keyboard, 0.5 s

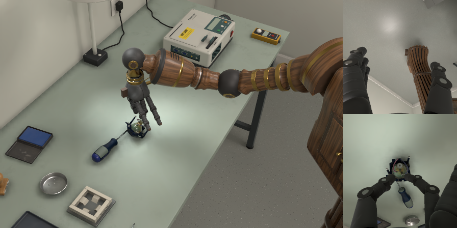R -81 1113 1125, 5 100 -7, 58 -9 -81, 18, tips 0 -19 145, 23 103 129, 0 17 146, -23 103 129. L 316 886 293, 0 100 0, -28 0 96, 126, tips 0 76 145, 23 -74 147, 0 -74 147, -23 -74 147. Camera 1214, 2 70 71, 100 -3 0

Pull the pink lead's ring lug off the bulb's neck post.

R> d2 f18 L> w1
